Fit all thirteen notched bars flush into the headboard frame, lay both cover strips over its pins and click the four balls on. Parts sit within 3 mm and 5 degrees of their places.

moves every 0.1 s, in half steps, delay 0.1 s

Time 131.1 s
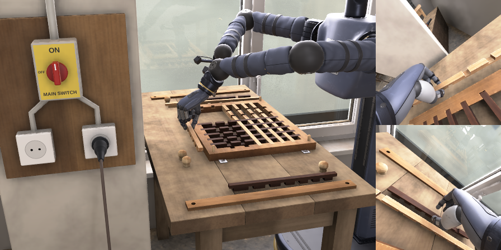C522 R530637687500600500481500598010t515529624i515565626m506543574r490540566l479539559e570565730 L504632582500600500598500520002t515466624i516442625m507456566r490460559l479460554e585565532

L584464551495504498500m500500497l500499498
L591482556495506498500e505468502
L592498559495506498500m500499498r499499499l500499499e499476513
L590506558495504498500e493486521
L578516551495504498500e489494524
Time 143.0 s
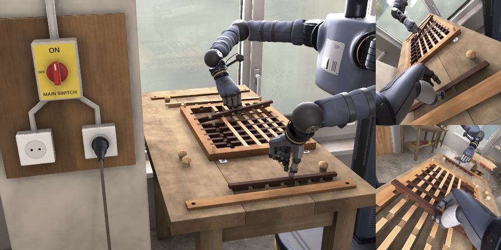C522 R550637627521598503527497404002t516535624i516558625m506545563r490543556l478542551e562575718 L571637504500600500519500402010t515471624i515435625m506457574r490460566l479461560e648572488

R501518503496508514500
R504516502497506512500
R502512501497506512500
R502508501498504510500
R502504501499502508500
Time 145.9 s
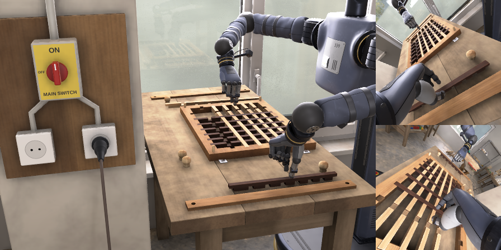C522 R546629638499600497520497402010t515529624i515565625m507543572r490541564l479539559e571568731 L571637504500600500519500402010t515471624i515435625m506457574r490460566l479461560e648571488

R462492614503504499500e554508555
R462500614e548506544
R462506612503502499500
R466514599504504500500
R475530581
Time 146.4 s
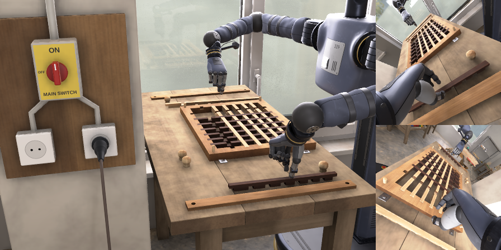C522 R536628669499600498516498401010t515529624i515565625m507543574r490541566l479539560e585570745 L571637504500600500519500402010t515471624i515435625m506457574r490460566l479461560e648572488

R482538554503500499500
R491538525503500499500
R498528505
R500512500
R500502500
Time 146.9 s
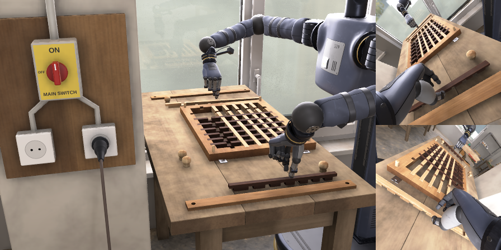C522 R533637679500600500516500401010t515529624i515565625m507543574r490541566l479539560e588573747 L571637504500600500519500402010t515471624i515435625m506457574r490460566l479461560e648572488

hold
hold
R500500500
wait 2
R501510498
R502520496500502500500
R502522496
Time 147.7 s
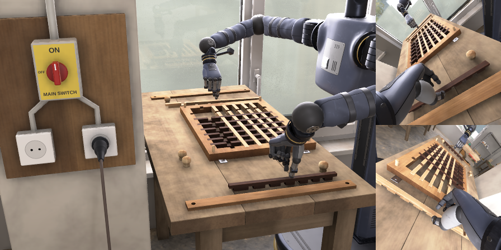C522 R533638679500600500516500401010t515529624i515565625m507543574r490541566l479539560e587574747 L571637504500600500519500402010t515471624i515435625m506457574r490460566l479461560e648572488

R501522498
R500522500
R500518500
hold
R500502500
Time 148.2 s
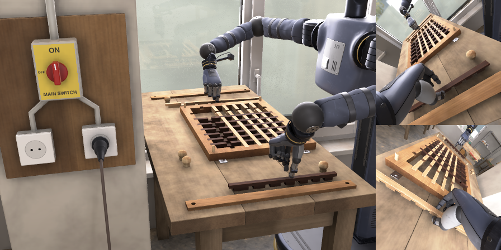C522 R533644679500600500515500401010t515529624i515565625m507543574r490541566l479539560e587575747 L571637504500600500519500402010t515471624i515435625m506457574r490460566l479461560e648572488

hold
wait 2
Rt501505500i501495500
hold
Ri500495500
Rt500504500i500495500
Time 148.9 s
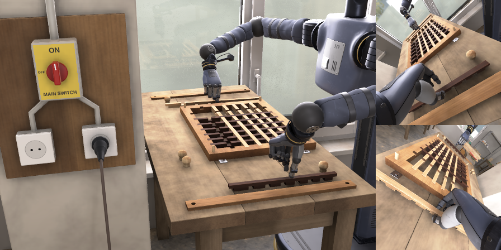C522 R533644679500600500515500401004t515533624i516561626m507543574r490541566l479539560e587576747 L571637504500600500519500402010t515471624i515435625m506457574r490460566l479461560e648572488

Rt500501500i500498500
Rt500506498i501493497m500500499r500500499l500500499
Rt501511496i502488495m500500497r500500497l501500497
Rt501514495i502486495
Ri502488496m500500497r500500497
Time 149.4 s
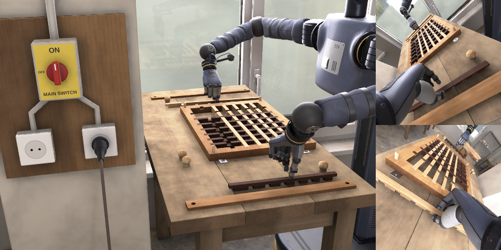C522 R533644679500600500515500401002t515534624i516558625m507544572r490541564l479539558e587576747 L571637504500600500519500402010t515471624i515435625m506457574r490460566l479461560e648572488

Ri502487496m500500497r500500497l501500497
R500488500m500500497e498492499
R500468500m500500497r500500497e503484503
R500444489500506500500i502487495m500500497r500500497l500500498e505482502
R500424471500516500500e504478502
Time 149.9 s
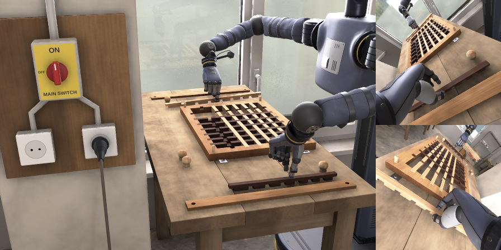C522 R533640678500600500514500401002t515535624i516558625m507544568r491540560l480539555e587574747 L571637504500600500519500402010t515471624i515435625m506457574r490460566l479461560e648571488

R495424447499532497500m500500497r499501497l500501498
R494446421500548496500
R494470405500554496500m500500497l500501499
R493488403499556497500
R493496405497558497500e457470459
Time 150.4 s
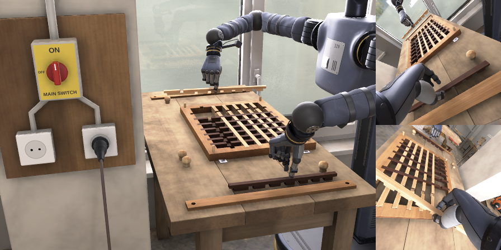C522 R531625659503600500476501403002t515535624i516558625m507544564r490541557l479540552e584568745 L571637504500600500519500402010t515471624i515435625m506457574r490460566l479461560e648572488

R494498407497556497500m500501499r500501499l500501499
R494498412497554497500
R496500412496552498500e450486440
R494500412496554498500e446500430
R494500407496556498500e442504415
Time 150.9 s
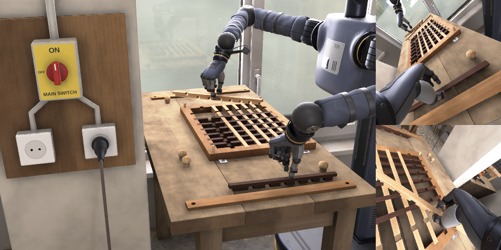C522 R530625634505600496431500427002t515535624i516558625m507545563r490542556l478541551e571561730 L571637504500600500519500402010t515471624i515435625m506457574r490460566l479461560e648572488

R493500405496558498500e442500399
R494500407496558498500e448498387
R494502412496556498500e458500389
R497514424496546500500e469510398
R498524442497536501500e480516418
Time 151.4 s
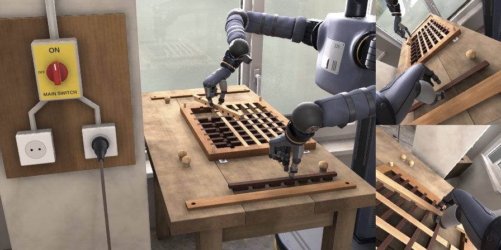C522 R528626608503600491404500472002t515535624i516558625m507545563r490542556l478541551e557562702 L571637504500600500519500402010t515471624i515435625m506457574r490460566l479461560e648571488

R500528467498522499500e489516447
R499526487498510499500
hold
R499504502
hold
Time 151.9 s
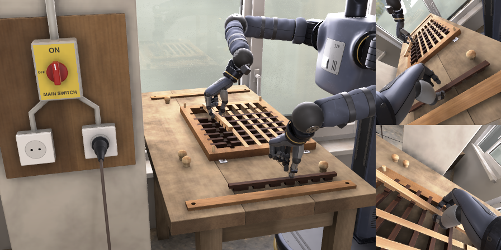C522 R528632601502599489401500486002t515535624i516558625m507545563r490542556l478541551e554565690 L571637504500600500519500402010t515471624i515435625m506457574r490460566l479461560e648571488

hold
hold
R500506500497504503500 L502510501
R500512500494510504500 L502520501
R500514500491508500500 L500522500
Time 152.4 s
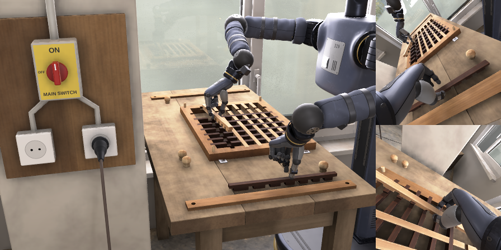C522 R528633601500599487401499488002t515535624i516558625m507545563r490542556l478541551e554566690 L572639504500600500519500402010t515471624i515435625m506457574r490460566l479461560e648572488

R500510500487500499500 L500522500
R499506502490494498500 L500520500
R501502503494492499500 L499516502
R500500500497490501500
R500500500500490500500 L500502500
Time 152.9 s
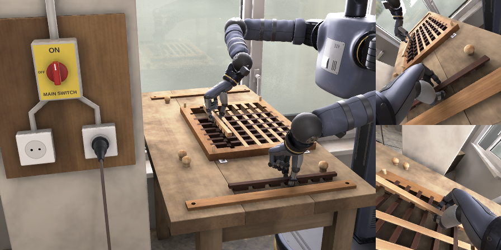C522 R528635601501598480401498486002t515535624i516558625m507545563r490542556l478541551e554570693 L571644504500600500519500402010t515471624i515435625m506457574r490460566l479461560e646573488

R499500502500490500500
R500500500498490499500
R500500500500488500500
R500500500500488500500
R500500500500490500500
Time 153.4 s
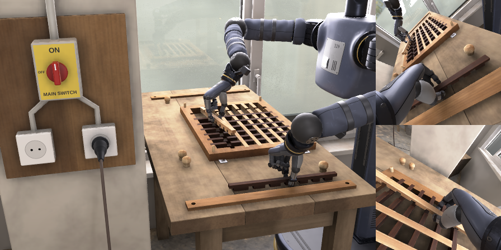C522 R528635601504598480403499476002t515535624i516558625m507545563r490542556l478541551e554570696 L571644504500600500519500402010t515471624i515435625m506457574r490460566l479461560e646573488

R500500500500490500500e501494503
Re501492503
hold
hold
hold
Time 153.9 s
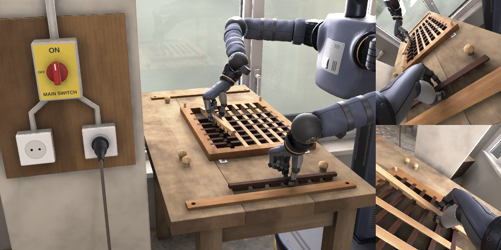C522 R528635601505598480404499470002t516535624i516558625m507545563r490542556l478541551e555569697 L571644504500600500519500402010t515471624i515435625m506457574r490460566l479461560e647573488

hold
R499510502506504501500 Lt500495500i500505500
R499520502512508503500
R501524498514508504500 Lt500495500i500505500
R502522496512508503500 Lt500495500i501506500
R501514498510506502500 Lt500499500i500501500
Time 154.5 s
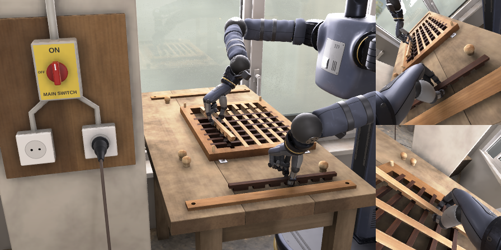C522 R527638601502599487403499475002t516535624i516558625m507545563r490542556l478541551e554569692 L571644504500600500519500402004t515467625i515439626m506457574r490460566l479461560e647573488

R501510498509504504500 L502500501t500495498i501506498m500500499r500500499
R503508499507504503500 Lt501490496i502511496m500500497r500500497l500500498
R503506499508504501500 Lt501485495i502514495
R501504498508502501500 Lm500500497r500500497l501500497
R498502499506500501500 Li502514495m500500497r500500497
